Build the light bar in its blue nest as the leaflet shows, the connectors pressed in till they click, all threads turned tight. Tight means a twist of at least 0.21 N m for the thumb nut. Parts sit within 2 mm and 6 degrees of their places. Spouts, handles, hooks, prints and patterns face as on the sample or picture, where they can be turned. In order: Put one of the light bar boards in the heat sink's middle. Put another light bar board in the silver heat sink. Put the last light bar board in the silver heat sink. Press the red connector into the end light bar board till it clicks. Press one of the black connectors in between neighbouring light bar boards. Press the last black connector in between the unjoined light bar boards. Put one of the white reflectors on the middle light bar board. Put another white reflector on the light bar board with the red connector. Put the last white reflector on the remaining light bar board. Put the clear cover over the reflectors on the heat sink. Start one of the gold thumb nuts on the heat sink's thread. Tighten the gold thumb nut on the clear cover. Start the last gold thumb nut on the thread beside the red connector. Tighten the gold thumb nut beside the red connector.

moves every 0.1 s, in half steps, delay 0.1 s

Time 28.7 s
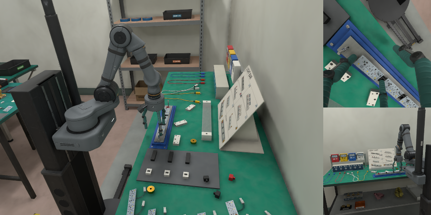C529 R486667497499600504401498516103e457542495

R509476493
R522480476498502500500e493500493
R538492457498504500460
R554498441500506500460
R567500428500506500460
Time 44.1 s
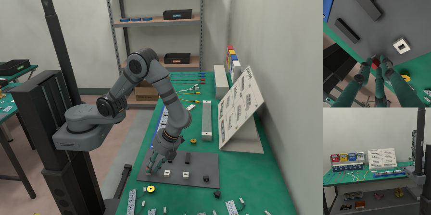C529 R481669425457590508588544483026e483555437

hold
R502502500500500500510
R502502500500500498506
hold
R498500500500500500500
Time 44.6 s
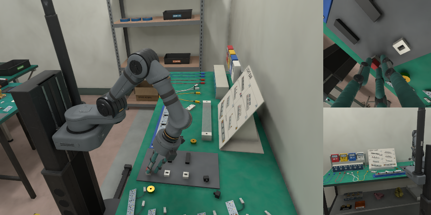C529 R481670425458590508589543483029e483555437

hold
hold
R500496500506492497504
R500492500513484491500
R498486502524470484500
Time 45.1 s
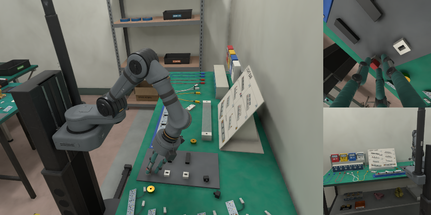C529 R481669425458590509589543486032e483555437

R494482501532456477500
R494482501537448471500
R494482501535446469500
R496482502534446465500
R496484504532446463500
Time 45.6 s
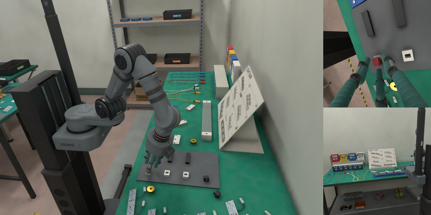C529 R480664425475594522591515538036e470547431

R494488501528444462500
R494494501526444460500
R496498504524444458500
R496500504520444456500
R494500503516448455500
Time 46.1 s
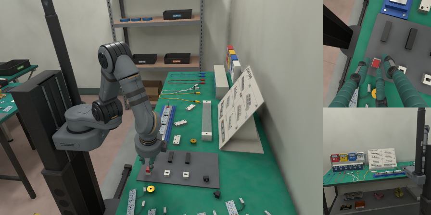C529 R479662426493593536562476575036e462545425

R494500501512452457500
R496500502509464467500
R498500502506476478500
R500500502501488490500
hold
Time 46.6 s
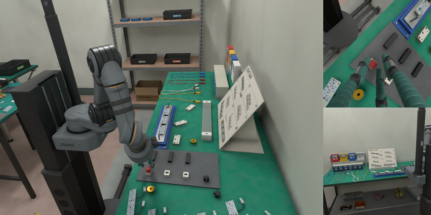C529 R477662426509588546517453587036e456545417

hold
hold
R500506498
R500512500
R500520500500498500500
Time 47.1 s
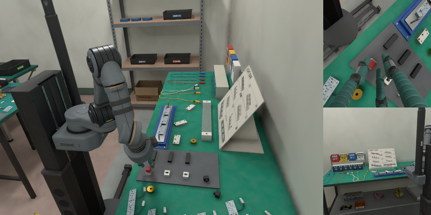C529 R477663427508589545516454587036e456545417

R500524500
R502520498
R500514500500500500500
R500508500
R500502500
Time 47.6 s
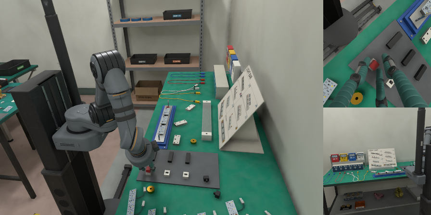C529 R477668426508589546515454587036e459548413

hold
R500500500500500500483
hold
hold
hold
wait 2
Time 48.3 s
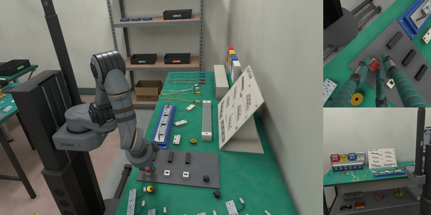C529 R477668427508589546515454587035e459549413

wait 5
R500500500500500500507
hold
hold
hold
hold
R500482500
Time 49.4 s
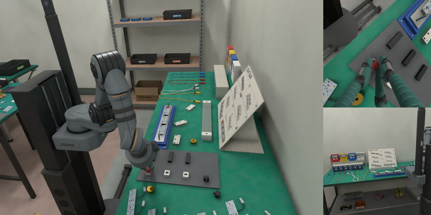C529 R477668427508589546515454587022e459549413

R500462502500498498500
R502442516496488496500
R507434537491478491500
R512446561485462487500e475462614
R514468582482450482500e481472617
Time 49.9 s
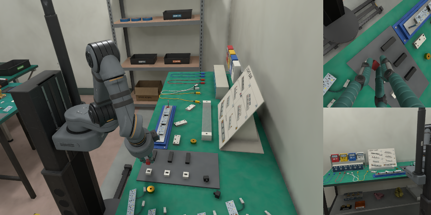C529 R478655431508591541502458591022e452539432

R516486586480446482500
R516496582479444484500e488488601
R516500582479442486500e497494610
R518500588479440486500e495496616
R517498594477438488500e487498609
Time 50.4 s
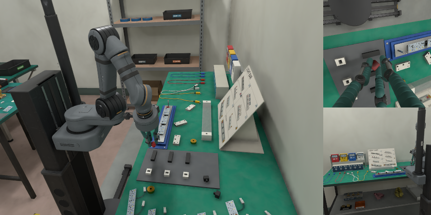C529 R483652452505596527454478586022e449536456

R515498594477436490500e484498599
R517498592479436492500e487502591
R519500594480436494500e492504586
R519500596480434498500e496506580
R517500594480436500500e501508570
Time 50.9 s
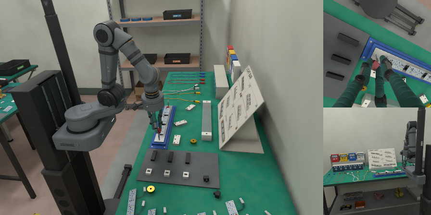C529 R488652480502600507409499540022e446537487

R515500594482436502500
R517500592482434504500
R517500592483434506500
R517500594483436508500
R517500594483436512500
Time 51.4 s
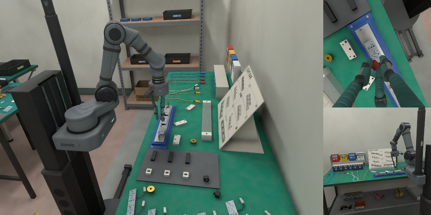C529 R492652504499599489401497486022e450540501

R517502592485436515500
R517502592486436517500
R517502592486438519500
R517504592484440521500
R519508592484438525500
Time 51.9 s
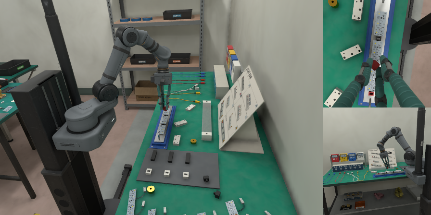C529 R497652529496596471429477434022e460549522

R520518588486440525500
R518532582490446525500
R512534565492458521500
R510526543494472516500
R508514521497486508500
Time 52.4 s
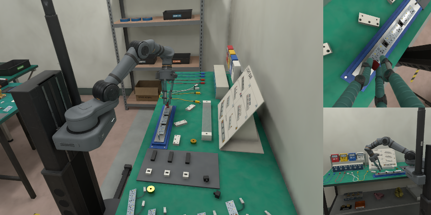C529 R501658552493589455478455414022e469573544

hold
hold
hold
hold
R500502500500500498490
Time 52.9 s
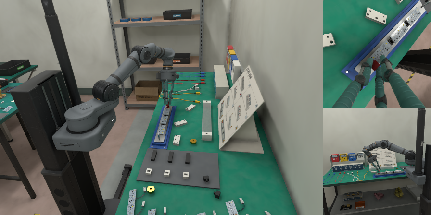C529 R502659555493588454485453413022e470578546

R500504500
R500508500
R502512500
R502514500
R500512500
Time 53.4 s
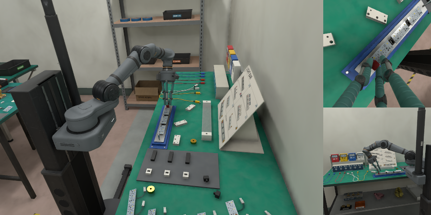C529 R502661555494588454485453413022e470579547

R500514500
R500516502
R500514500
hold
hold
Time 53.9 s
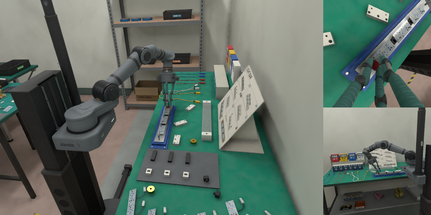C529 R502663555494588454485453413021e470580547

hold
hold
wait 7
R500504500500500500506
R500500500
R500498500
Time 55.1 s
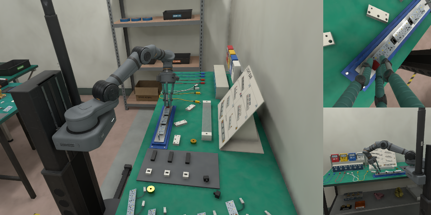C529 R502663555494588454485453413022e470580547

hold
hold
R500500500
R500504500
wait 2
R500502500500500500510
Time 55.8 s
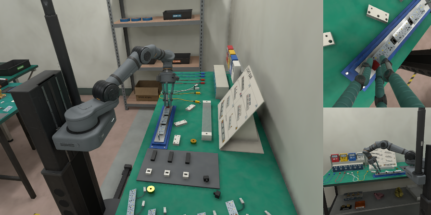C529 R502663555494588454485453413022e470579547

R500502500500500500507
R500500502
hold
R500500500
hold
hold
